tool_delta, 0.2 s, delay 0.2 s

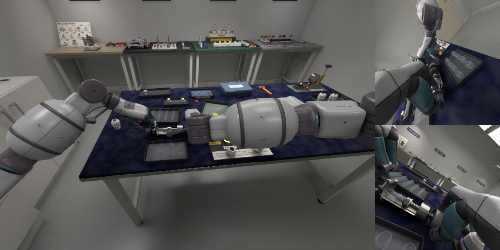R 16 472 532, 0 93 36, 0 -36 93, 33, tips 21 22 153, 21 95 154, 8 54 93. L -197 445 513, 12 95 28, -99 13 -3, 18, tips 21 -32 153, 22 -86 156, 9 -55 93. Base. Head -1 40. Camera 506, 0 64 76, 100 0 0

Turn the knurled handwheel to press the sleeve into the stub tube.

R498501503496500500482t501517497i502484497m500500498 L504504521495502501499t500501500i502504500m500500500 B500500500 E499500
